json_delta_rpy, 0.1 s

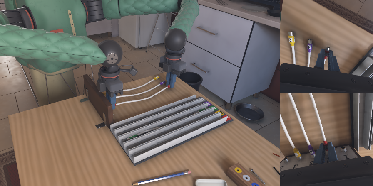R 720 -133 42, -1 -1 -100, 97 -22 0, 11. L 752 172 25, 0 0 -100, 100 -1 0, 11. Camera 1296 -544 565, -60 58 -55, 69 73 2

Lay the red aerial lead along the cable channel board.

{"right": {"position": {"x": 0.7, "y": 4.4, "z": 6.3}, "grip": 0.00}, "left": {"position": {"x": 1.1, "y": 4.7, "z": 10.8}, "rotation": {"roll": 0.1, "pitch": 0.0, "yaw": -0.7}, "grip": 0.00}}
